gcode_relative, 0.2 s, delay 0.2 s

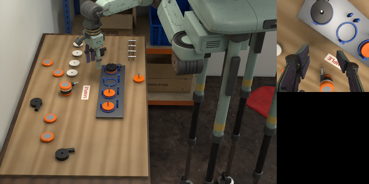R 588 -177 912, 0 0 -100, -41 91 0, 58. Base. Camera 718 1360 1932, -17 -77 -61, -98 19 2

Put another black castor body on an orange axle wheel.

G91 G1 X48.6 Y23.5 Z-0.1 A0.1 B0.0 C10.2 S58.1
